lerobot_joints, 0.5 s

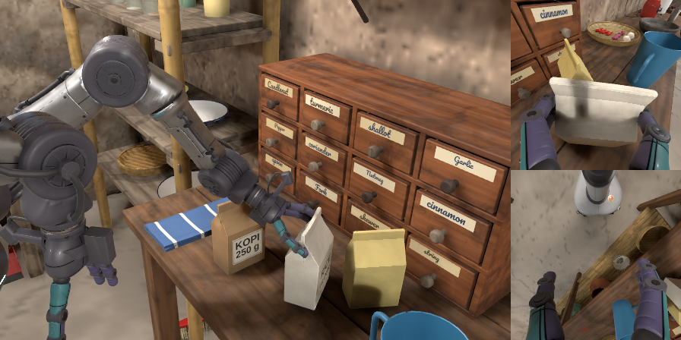R joints 154 10 50 102 -27 -70 -35, 272 -36 1011, 0 0 -100, 0 100 0, 83, tips 0 -50 96, 8 49 97, -8 49 97. L joints 135 13 -13 101 -50 36 119, 483 260 915, 86 -19 -48, -21 -98 1, 74, tips 0 45 96, 8 -40 97, -8 -41 97. Torso joints 245. Camera 498 -345 1349, -15 87 -47, 99 17 0
{"right_j1.pos": 154.4, "right_j2.pos": 10.2, "right_j3.pos": 50.0, "right_j4.pos": 102.0, "right_j5.pos": -27.5, "right_j6.pos": -70.3, "right_j7.pos": -34.7, "right_grip.pos": 100, "right_thumb_x.pos": 0.0, "right_thumb_y.pos": -49.8, "right_thumb_z.pos": 96.1, "right_index_x.pos": 7.6, "right_index_y.pos": 49.0, "right_index_z.pos": 96.9, "right_middle_x.pos": -7.6, "right_middle_y.pos": 49.0, "right_middle_z.pos": 96.9, "left_j1.pos": 134.5, "left_j2.pos": 13.3, "left_j3.pos": -13.3, "left_j4.pos": 100.6, "left_j5.pos": -50.2, "left_j6.pos": 36.2, "left_j7.pos": 118.9, "left_grip.pos": 89, "left_thumb_x.pos": 0.0, "left_thumb_y.pos": 45.0, "left_thumb_z.pos": 95.7, "left_index_x.pos": 7.6, "left_index_y.pos": -39.5, "left_index_z.pos": 96.7, "left_middle_x.pos": -7.6, "left_middle_y.pos": -40.8, "left_middle_z.pos": 96.6, "t1.pos": 245.3}

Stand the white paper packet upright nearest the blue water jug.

{"right_j1.pos": 154.4, "right_j2.pos": 10.2, "right_j3.pos": 50.0, "right_j4.pos": 102.0, "right_j5.pos": -27.5, "right_j6.pos": -70.2, "right_j7.pos": -34.7, "right_grip.pos": 100, "right_thumb_x.pos": 0.0, "right_thumb_y.pos": -49.8, "right_thumb_z.pos": 96.1, "right_index_x.pos": 7.6, "right_index_y.pos": 49.0, "right_index_z.pos": 96.9, "right_middle_x.pos": -7.6, "right_middle_y.pos": 49.0, "right_middle_z.pos": 96.9, "left_j1.pos": 128.9, "left_j2.pos": 18.1, "left_j3.pos": -7.4, "left_j4.pos": 90.0, "left_j5.pos": -80.7, "left_j6.pos": 40.9, "left_j7.pos": 131.1, "left_grip.pos": 71, "left_thumb_x.pos": 0.0, "left_thumb_y.pos": 41.2, "left_thumb_z.pos": 97.1, "left_index_x.pos": 7.6, "left_index_y.pos": -36.2, "left_index_z.pos": 97.1, "left_middle_x.pos": -7.6, "left_middle_y.pos": -36.5, "left_middle_z.pos": 97.3, "t1.pos": 245.4}
